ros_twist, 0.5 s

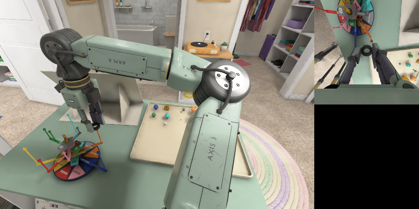R 601 179 191, 0 -1 -100, 93 -37 0, 29. Base. Camera 242 -6 532, 79 -6 -61, -7 -100 0

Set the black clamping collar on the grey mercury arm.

twist: {linear: {x: -0.020, y: 0.181, z: -0.004}, angular: {x: 0.01, y: 0.00, z: 0.02}}
gripper: {position: 0.025}
cmd_vel: {linear: {x: 0.000, y: 0.000}, angular: {z: 0.000}}
